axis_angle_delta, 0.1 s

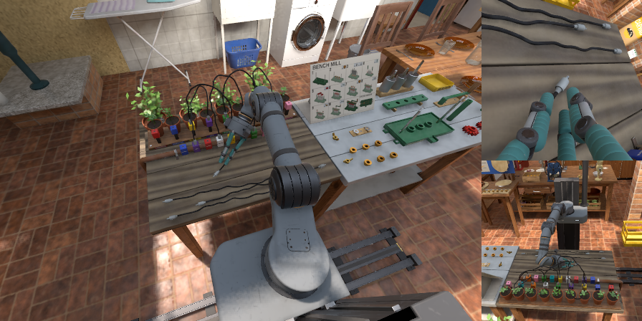R 551 67 48, -47 63 -62, -38 49 79, 21. Base. Head -17 54. Camera 10 147 790, 56 -17 -81, -29 -96 0

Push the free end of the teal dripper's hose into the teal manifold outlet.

position: -1.1 1.2 -0.2; rotation: -0.63 -0.05 -0.77 1.0
base: 0.0 0.0 0.0
